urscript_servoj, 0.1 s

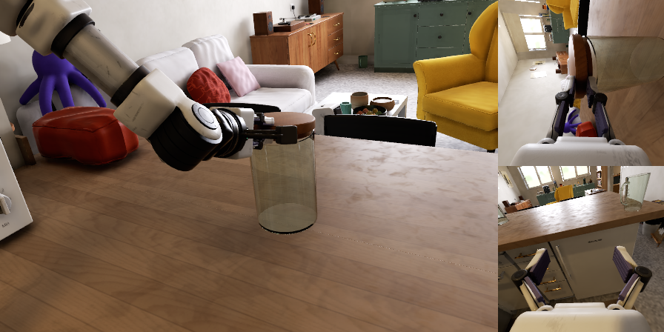R joints 111 43 105 99 -72 6, 582 -330 98, 76 64 -7, 63 -77 -14, 96. L joints 140 48 106 24 61 47, 604 642 214, 62 71 -33, -22 -25 -94, 18. Torso joints 746. Camera 450 4 460, 17 89 -43, 97 -24 -11
servoj([1.9411, 0.7540, 1.8391, 1.7301, -1.2537, 0.1067]) # right
rq_move(0) # right
servoj([2.4361, 0.8438, 1.8514, 0.4265, 1.0660, 0.8201]) # left
rq_move(208) # left
set_torso([0.746])

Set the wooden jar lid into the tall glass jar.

servoj([2.4413, 0.8475, 1.8477, 0.4328, 1.0579, 0.8069]) # left
rq_move(168) # left
